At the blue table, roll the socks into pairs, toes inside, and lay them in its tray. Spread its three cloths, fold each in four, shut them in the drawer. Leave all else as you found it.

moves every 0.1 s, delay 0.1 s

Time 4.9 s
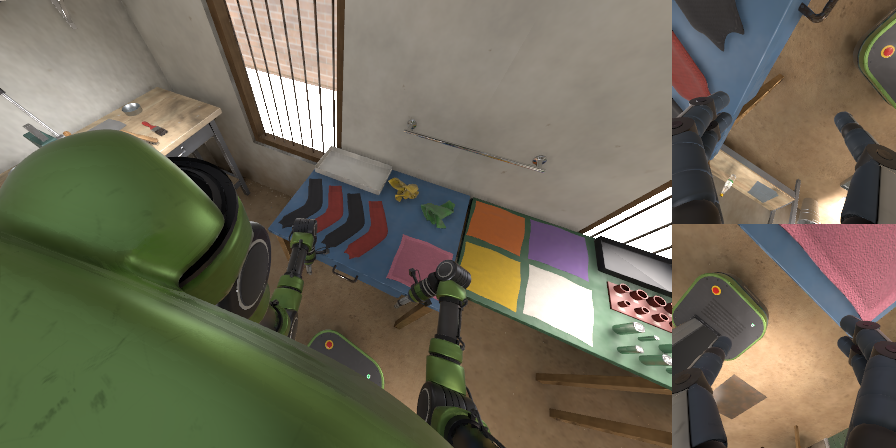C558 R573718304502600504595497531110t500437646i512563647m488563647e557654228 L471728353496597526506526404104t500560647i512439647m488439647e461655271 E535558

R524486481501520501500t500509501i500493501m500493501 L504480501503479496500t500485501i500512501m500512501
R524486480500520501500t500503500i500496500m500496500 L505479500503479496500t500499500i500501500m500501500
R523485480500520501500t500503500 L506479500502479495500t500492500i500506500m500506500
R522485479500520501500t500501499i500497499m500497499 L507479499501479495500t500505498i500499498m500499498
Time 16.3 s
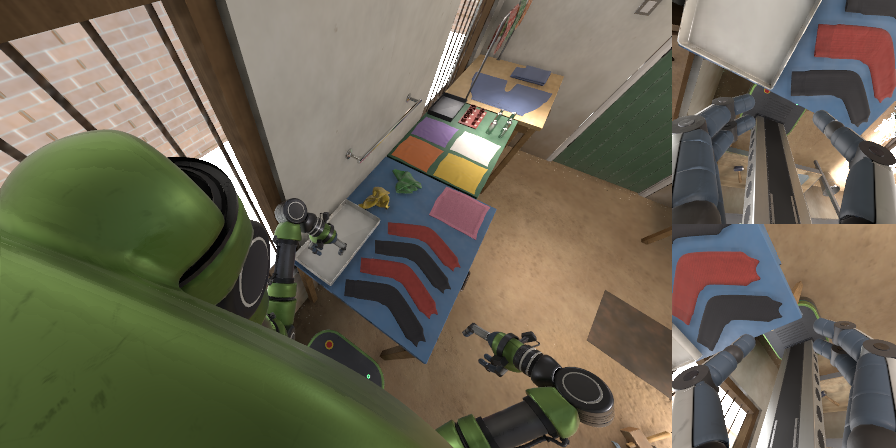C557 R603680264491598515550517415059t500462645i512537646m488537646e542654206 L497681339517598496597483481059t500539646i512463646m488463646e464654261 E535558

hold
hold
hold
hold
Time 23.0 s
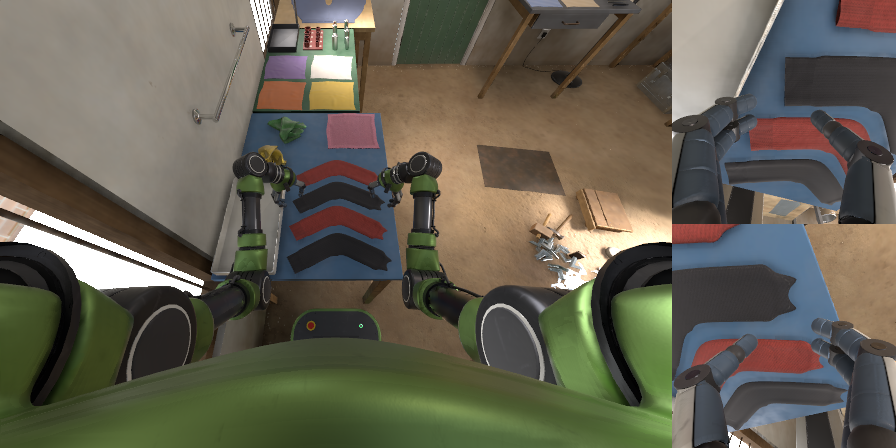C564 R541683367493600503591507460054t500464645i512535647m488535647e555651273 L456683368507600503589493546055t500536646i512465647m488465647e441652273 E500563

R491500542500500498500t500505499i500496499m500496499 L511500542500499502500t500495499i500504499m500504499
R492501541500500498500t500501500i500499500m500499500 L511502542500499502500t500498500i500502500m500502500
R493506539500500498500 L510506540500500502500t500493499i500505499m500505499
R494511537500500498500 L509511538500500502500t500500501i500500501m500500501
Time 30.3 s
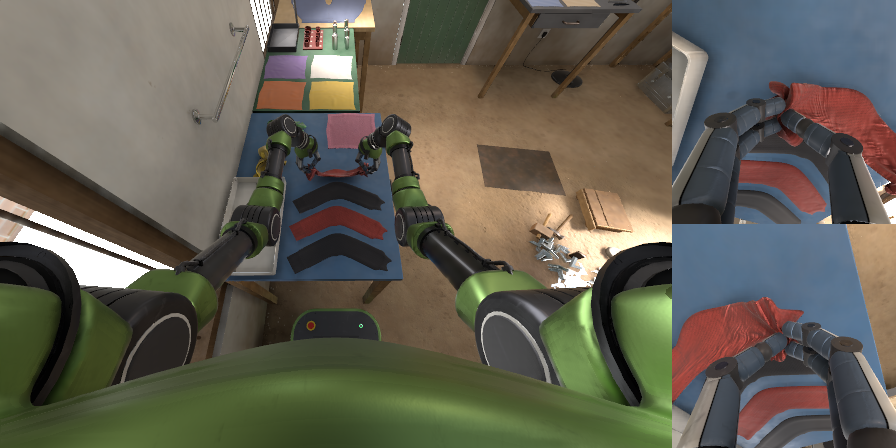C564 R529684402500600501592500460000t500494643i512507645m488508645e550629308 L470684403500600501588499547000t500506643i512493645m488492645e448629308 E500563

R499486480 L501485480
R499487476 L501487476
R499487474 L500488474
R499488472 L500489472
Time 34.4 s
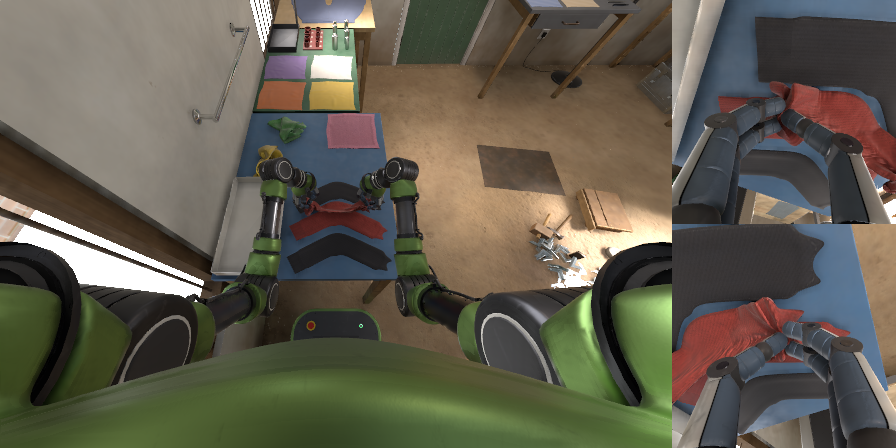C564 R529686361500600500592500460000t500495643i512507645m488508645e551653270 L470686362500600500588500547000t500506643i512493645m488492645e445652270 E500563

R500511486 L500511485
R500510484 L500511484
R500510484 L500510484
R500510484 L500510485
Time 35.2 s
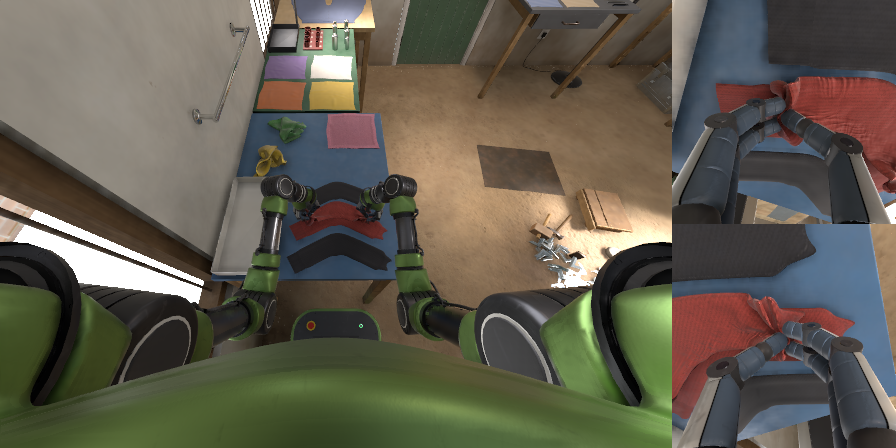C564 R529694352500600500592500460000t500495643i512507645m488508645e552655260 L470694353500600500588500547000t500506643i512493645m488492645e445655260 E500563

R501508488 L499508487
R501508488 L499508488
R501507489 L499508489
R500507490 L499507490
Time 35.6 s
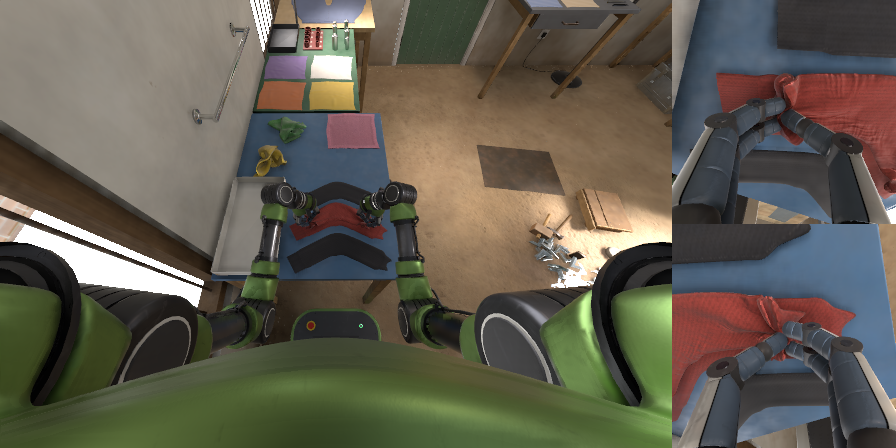C564 R529697348500600500592500460000t500495643i512507645m488508645e552656255 L470697349500600500588500547000t500506643i512493645m488492645e444656255 E500563

R500506491 L499506491
R500504494 L500504495
hold
hold
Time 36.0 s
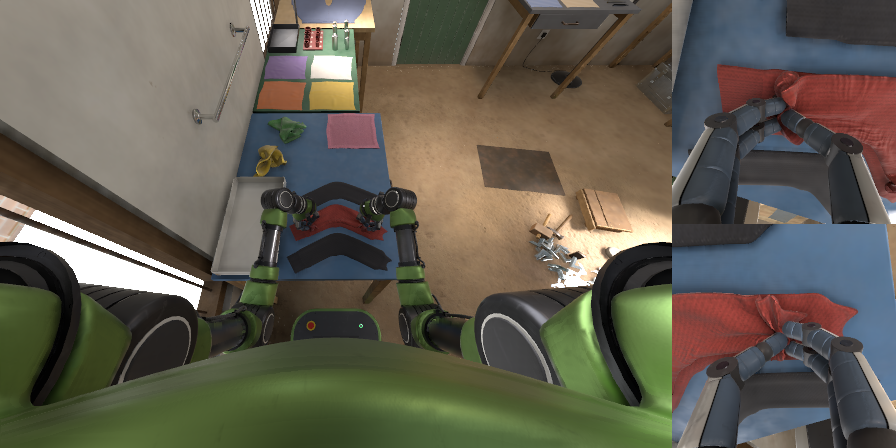C564 R529699345500600500592500460000t500495643i512507645m488508645e552656252 L470699346500600500588500547000t500506643i512493645m488492645e444656253 E500563

hold
hold
R501501499t500507497i500494498m500493498 L499501498t500494498i500505498
R502502498t500501499i500499499m500498499 L498502498t500495498m500505498
R503502498t500494502i500504501m500503501 L497502497t500498499i500502499m500503499
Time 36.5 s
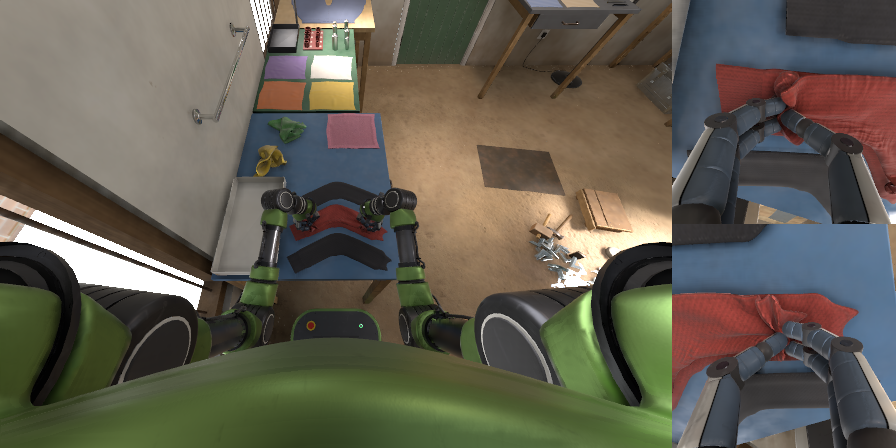C564 R529699345500600500592500460000t500495643i512507645m488508645e552656252 L470699346500600500588500547000t500506643i512493645m488492645e444656252 E500563

R504501498t500491502i500507501m500506501 L497501497t500505502i500497501m500497501
R504500498t500489502i500508502m500508501 L497500497t500509503i500493502m500494502
R503500498t500493501m500505501 L497499498t500510503i500492502m500493502
R503499498t500494500i500504500m500504500 L497499498t500511502i500493501m500493501
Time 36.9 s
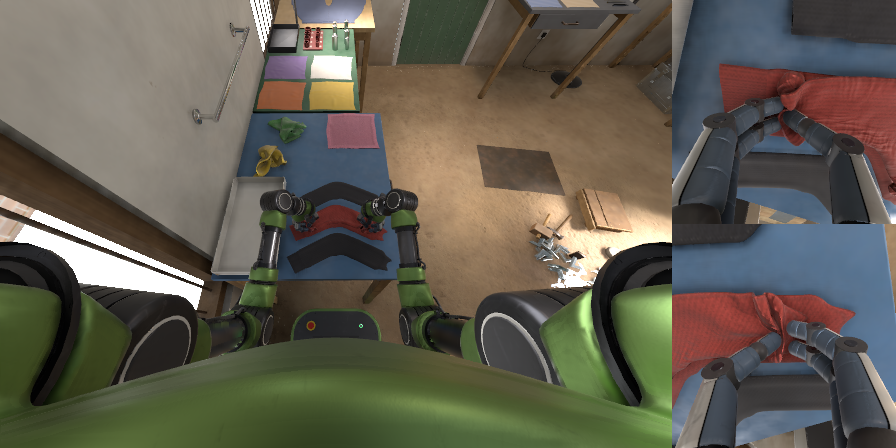C564 R530700344500600500592500460009t500487645i512513646m488513646e552656252 L469700345500600500588500547002t500509644i512490646m488490646e443656251 E500563

R503499498t500495500i500504500m500504500 L497500498t500509501i500496500m500496500
R503499498i500504500m500504500 L497500498t500510500i500496500m500495500
R503500498t500496500i500504500m500505500 L497500498t500508500
R503500498i500504500 L496499498t500508500i500495500m500495500
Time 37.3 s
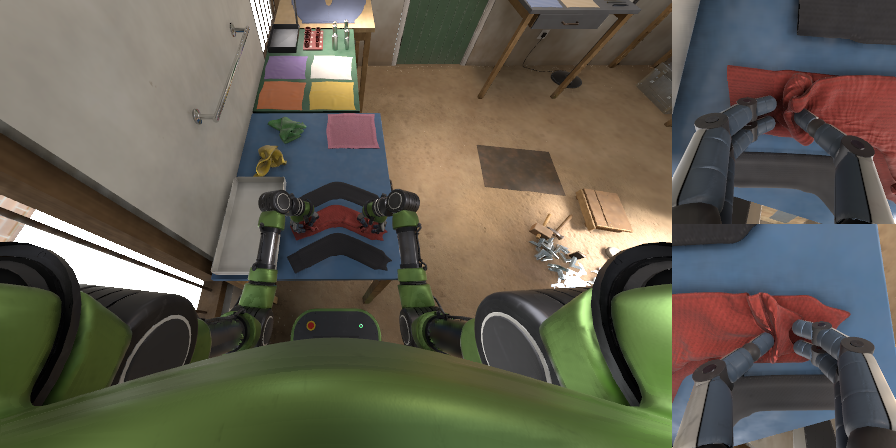C564 R532700344500600500592500460020t500480645i512518647m488517647e552656251 L468700345500600500588500547020t500520646i512483647m488483647e443656251 E500563

R503500498t500496500i500504500m500504500 L496500498t500507500i500495500m500495500
R503499498i500504500m500503500 L497500498t500506500i500495500
R503499498t500496500i500504500m500504500 L497500497t500506500i500495500m500495500
R503499498t500497500i500504500m500504500 L497499497
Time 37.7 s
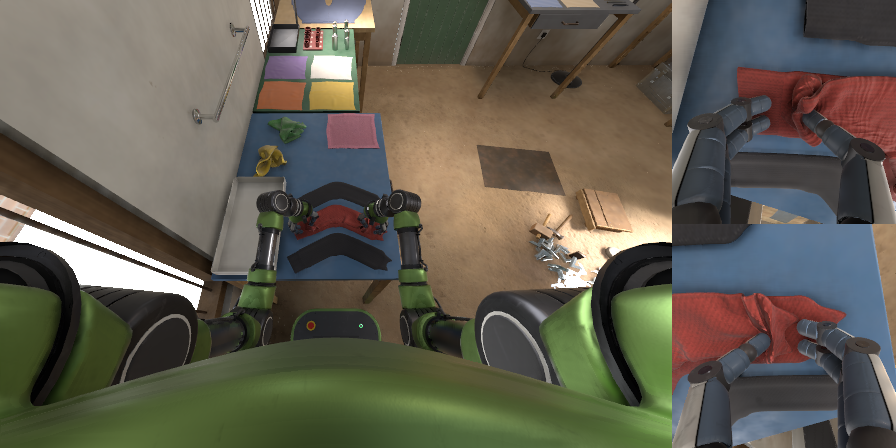C564 R533700343500600500592500460028t500476645i512522647m488522647e553656251 L467700344500600500588499547034t500529646i512478647m488478647e443656250 E500563

R503500497t500496500i500504500m500504500 L497499497t500504500i500495500m500495500
R503500497i500503500m500504500 L497500498i500497500
R503500498t500496500i500504500m500504500 L497500498t500503499i500496500m500496500
R503499498t500496500m500504500 L497500497i500497500
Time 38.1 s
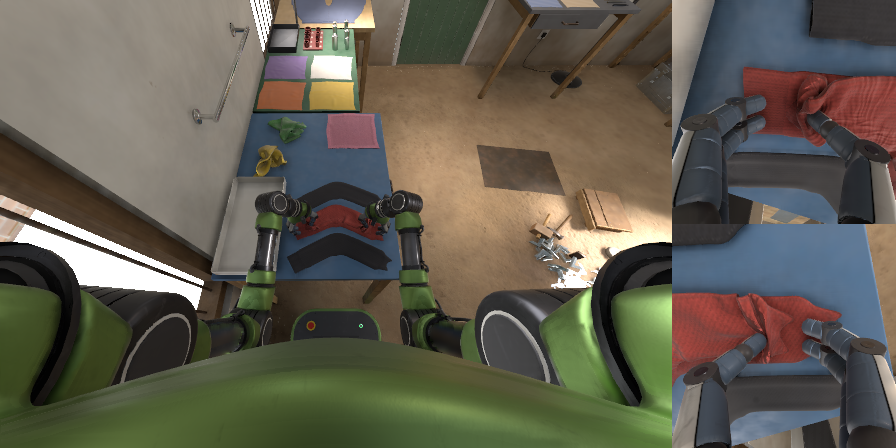C564 R534700343500600500592500460037t500472645i512526647m488526647e553656250 L466700343500600500588499547043t500533645i512473647m488473647e443657250 E500563

R503499498t500495500i500504500m500504500 L497500497t500503500i500495500m500496500
R503499497t500496500i500504500m500504500 L497500497
R503500497t500496500i500504500m500504500 L497499498t500504500i500495500m500495500
R503500498t500497500i500504500m500504500 L497499498i500497500
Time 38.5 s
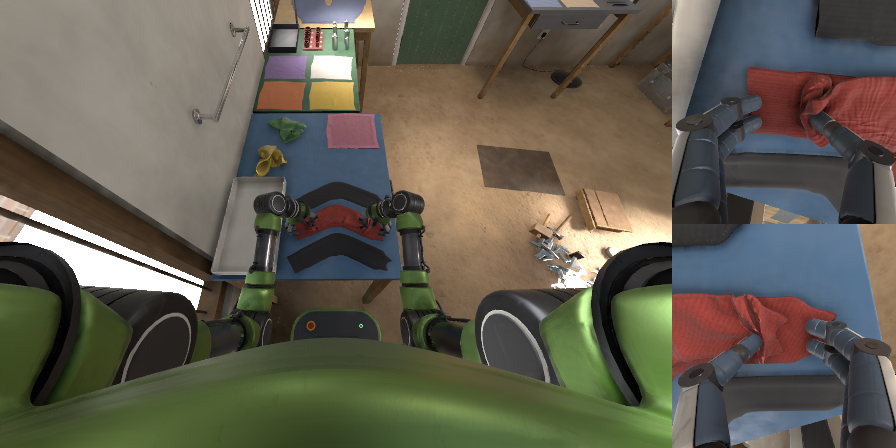C564 R535700342500600500592500460046t500468645i512531647m488531647e553657249 L465700343500600500588499547050t500536645i512469647m488469647e443657249 E500563

R503500498 L497499498t500502500
Lt500500501
Rt500499500 Lt500499501
Lt500498500
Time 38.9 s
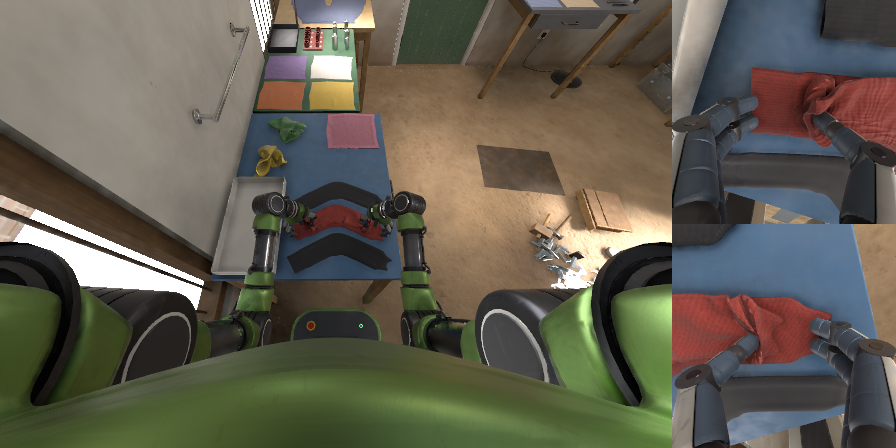C564 R536700342500600500592500460052t500465645i512534647m488534647e553657249 L464700342500600500588500547056t500539645i512466647m488466647e443657249 E500563

R500499499 L500500499t500497500
hold
Lt500497500
hold
R500496500 L500496499
R498490500 L502490500
R497484501 L503484501
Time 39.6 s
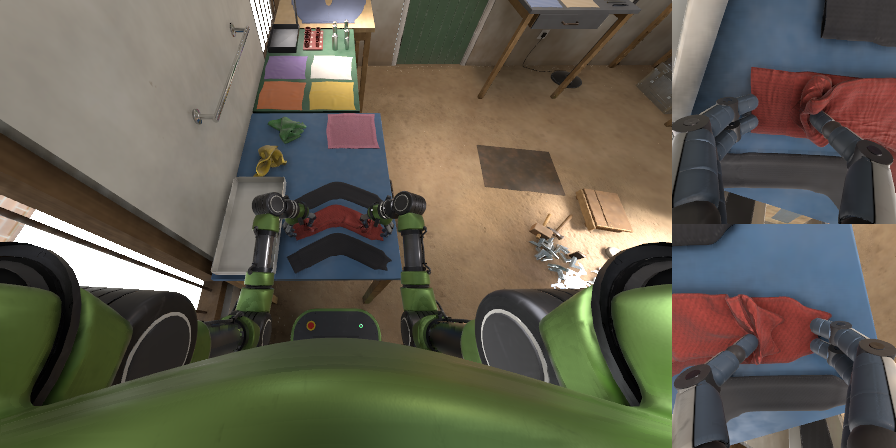C564 R536700342500600500592500460053t500464645i512534647m488534647e553657249 L464700342500600500588500547052t500535645i512466647m488466647e443657248 E500563

R495482501 L505481502
R494483502500501501500 L505483502500501499500t500501500
R493488503501502503500 L506488503501501497500
R492492504503503505500 L507493505502502495500
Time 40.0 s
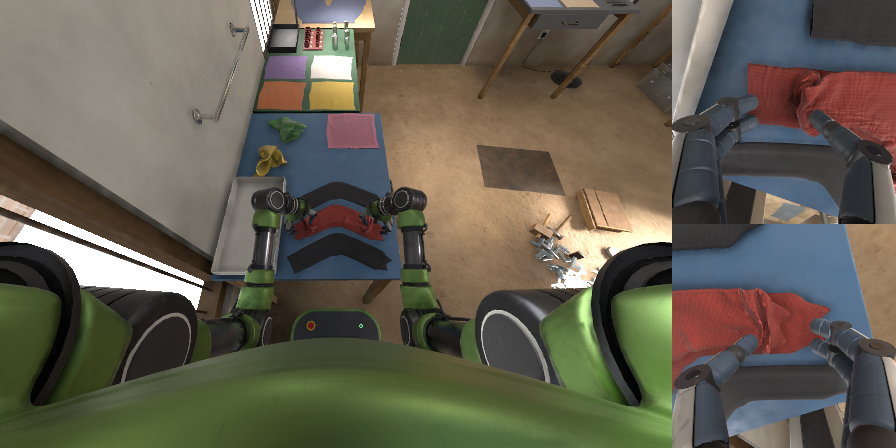C564 R534694342500600500591500460053t500464645i512534647m488534647e553656250 L465694343501600500588499547052t500535645i512466647m488466647e443656250 E500563

R490495504504503508500 L509495508504503492500
R488497504505504509500 L510497510504504491500
R487497505505504509500 L510497511505505490500
R489498505505505509500 L509498510505505491500
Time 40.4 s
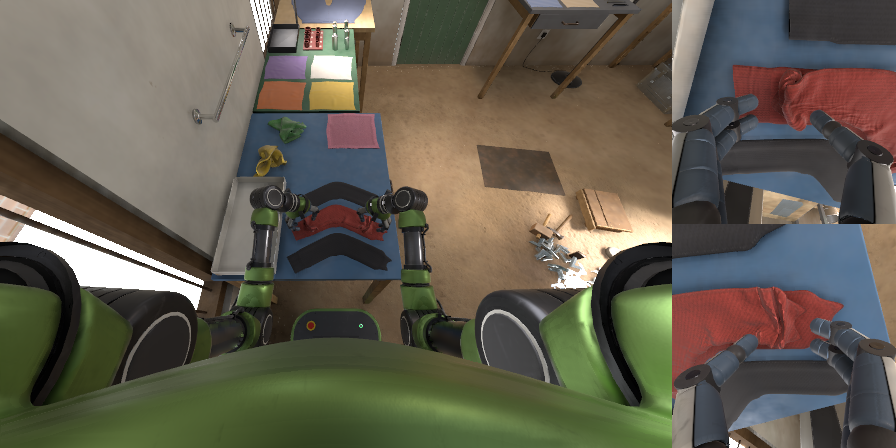C564 R531692344492600504590509456053t500464645i512534647m488534647e553657250 L468692346509600504589491544053t500536645i512466647m488466647e443656252 E500563

R491499504504504509500 L508498509505504491500
R493501503504504508500 L506501506504503492500
R496503502503503506500 L504504504503503494500
R498508501 L503509502
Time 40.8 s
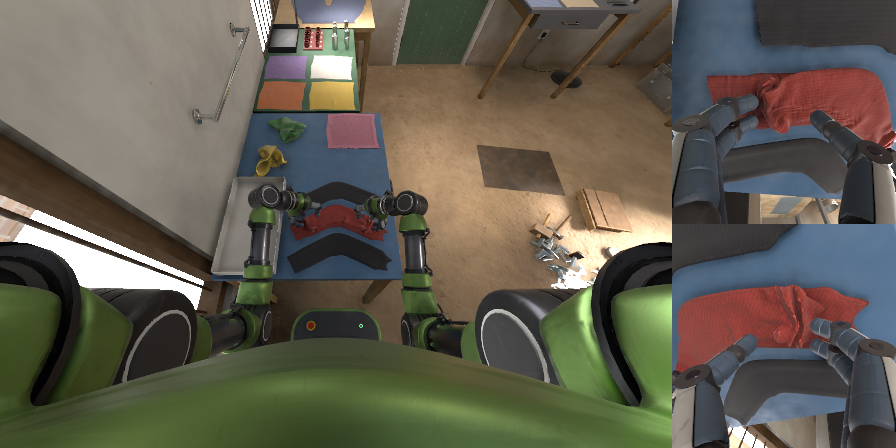C564 R527692346482598510586521453053t500464645i512534647m488534647e553657247 L471692349519598508590479538053t500536645i512466647m488466647e443656253 E500563

R499513500 L502513501
R499514499 L501513500
R499509499
hold
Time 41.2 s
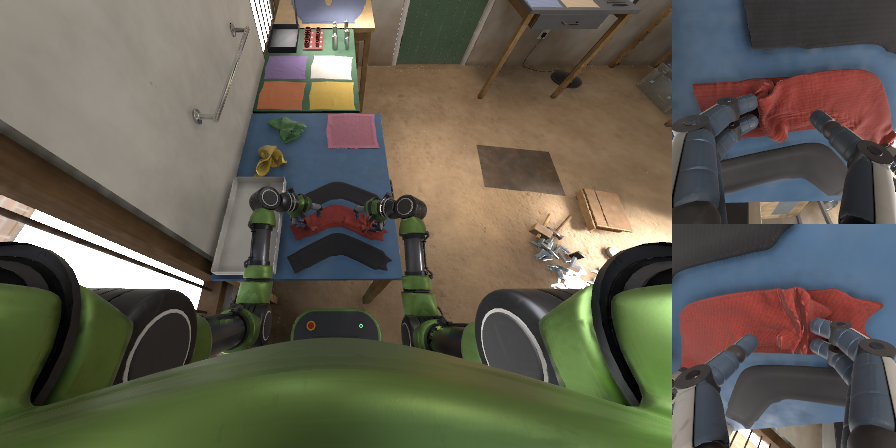C564 R526696347479597512584524452053t500464645i512534647m488534647e553657246 L472696350522597509590476536053t500536645i512466647m488466647e443656253 E500563

hold
hold
R500502499 L501502499
R500504499 L502504500
R500505499 L502505500
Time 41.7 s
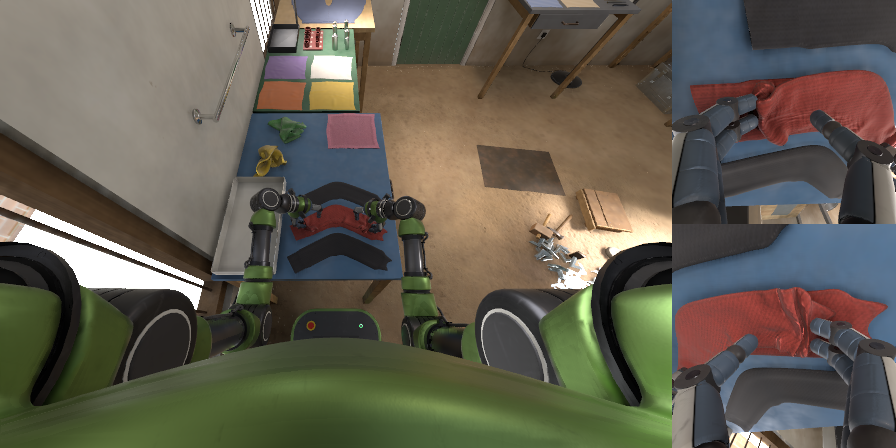C564 R526697347479597512584524452053t500464645i512534647m488534647e553657246 L472697350522597509590476536053t500536645i512466647m488466647e443656253 E500563

R499504500 L502504500
L502503500
hold
R500500499
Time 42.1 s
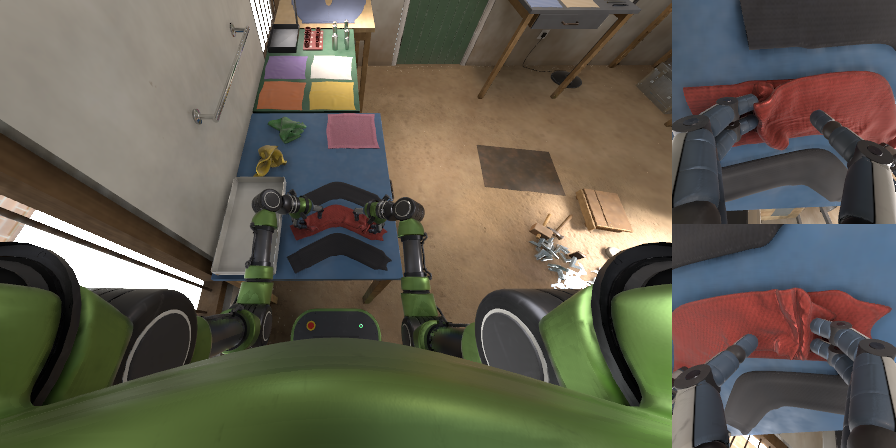C564 R526699347479597512584524452053t500464645i512534647m488535647e553657246 L473698350522597509590476536053t500536645i512466647m488466647e443656253 E500563

L500500499
hold
Lm500500499
hold
R501501499 L499500498i500499500
R503501498 L498501498
R505501497 L496501497
R506500497 L495500496
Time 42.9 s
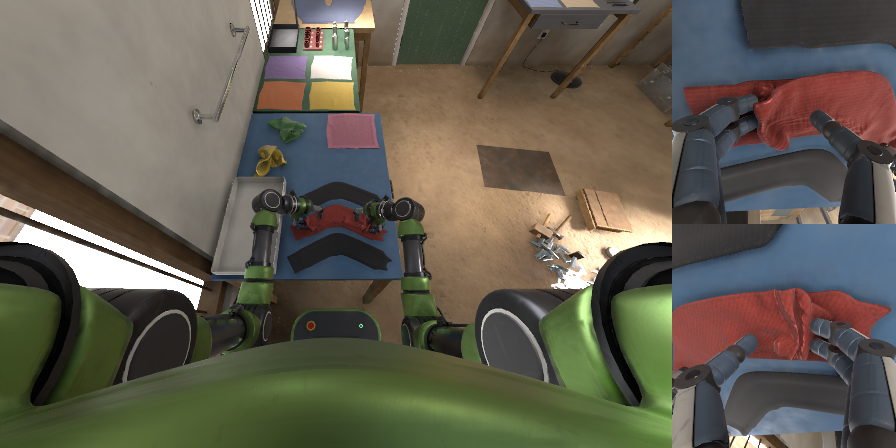C564 R526699347479597512584524452052t500464645i512534647m488534647e553657245 L473699350522597509590476536053t500536645i512466646m488466646e443656253 E500563

R506500497m500501500 L494500495m500499501
R507500497 L493500495i500498500
R507500496i500502500 L493500495
R507500496m500502500 L494500495
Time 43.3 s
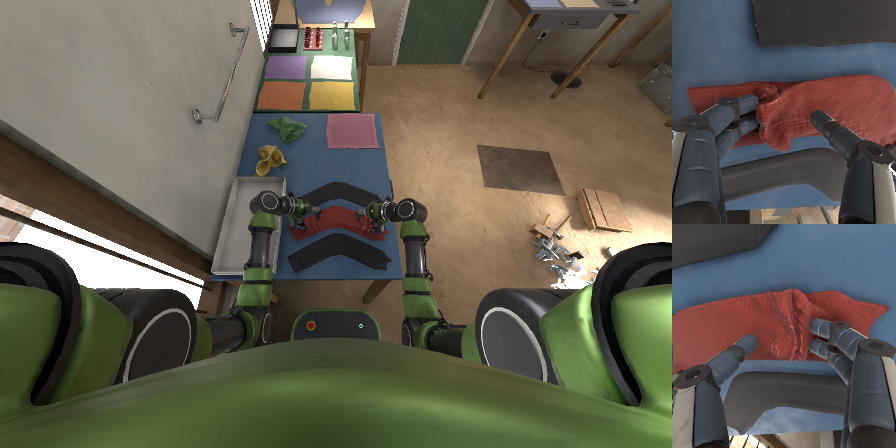C564 R528699346479597512584524452052t500464645i512533646m488533646e553657245 L471699349522597509590476536052t500536645i512466646m488466646e442656251 E500563

R506500497 L495500496
R505500497 L495500496i500500501
R504500498i500503500m500503500 Lm500497501
Rm500503501
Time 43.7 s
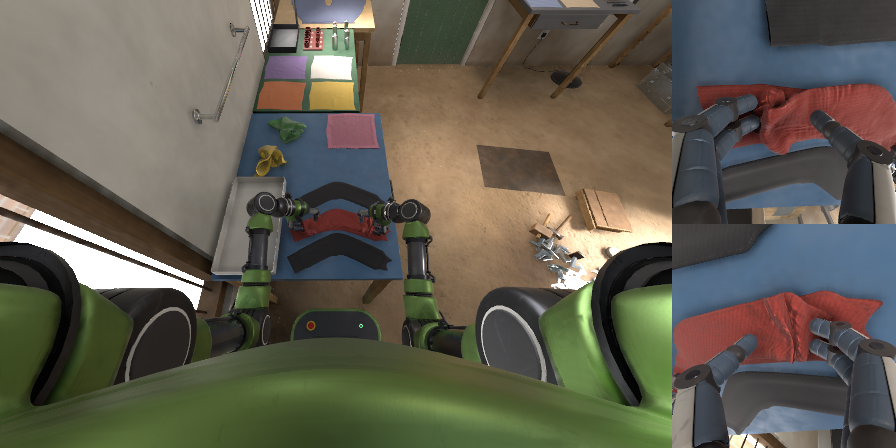C564 R531699345479597512584524452052t500464645i512534646m488533646e553657244 L469699348522597509590476536052t500536645i512465646m488467646e442656250 E500563

Lm500496501
Li500500499
Ri500502501
Rm500503501 Lm500495500
Li500499500
R500501499500500499500 L500498500500500501500
R500501499499500498500 L500496500499500502500
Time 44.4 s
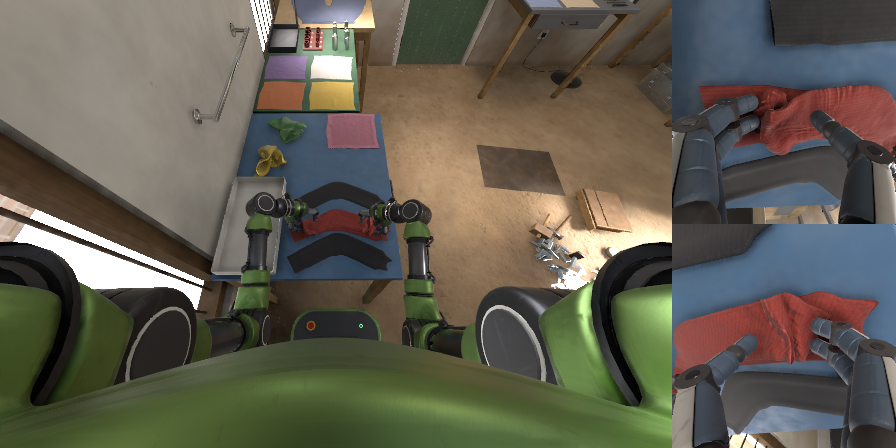C563 R533694352479597512584524451053t500464645i512535647m488534647e555652251 L471694355522597509590476536052t500536645i512466646m488467646e444652258 E500563

R499501500498500497500m500503500 L502496500499500503500
R499502500498500496500 L504497501498500504500
R499502500498500496500 L506499502498500505500m500501500
R499502499498500495500i500501500m500503500 L507500502498500506500m500502500
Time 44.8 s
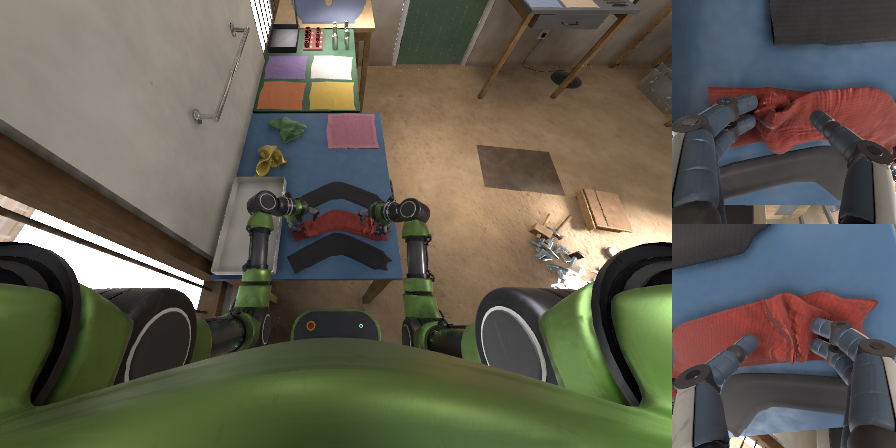C564 R531699345483598510585520451053t500464645i512535647m488534647e553657245 L469698348519598508591479537054t500536645i512466646m488463647e443656251 E500563

R499502500497500495500 L507501502498500506500m500503500
R499502500497500495500 L508501502498500505500m500502500
R499502500497500495500 L506502502498500505500
R499502499497500495500 L505502501498500506500
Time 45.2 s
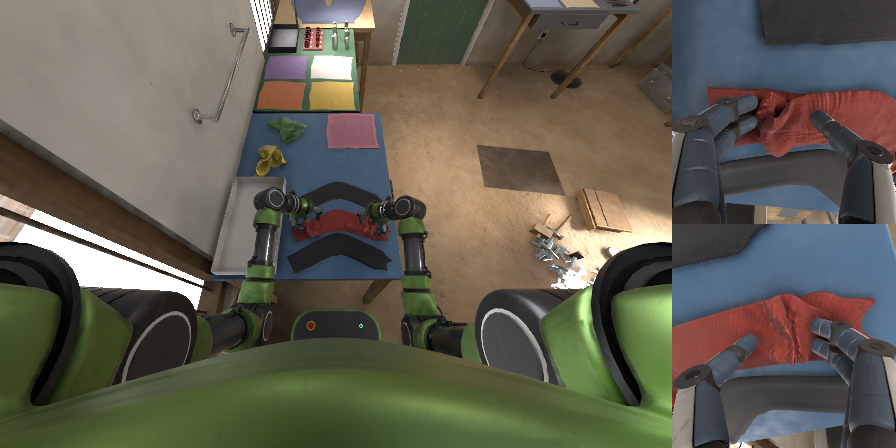C564 R531700345489599507586513450053t500464645i512534647m488535646e553657247 L471699349512599505592487537053t500536645i512466646m488465647e443656254 E500563

R499502499497500495500 L503503500498500506500
R499502500497500495500 L502503500498500506500
R499502500497500495500 L501504500498500505500
R499502500497500495500 L501503500498500505500
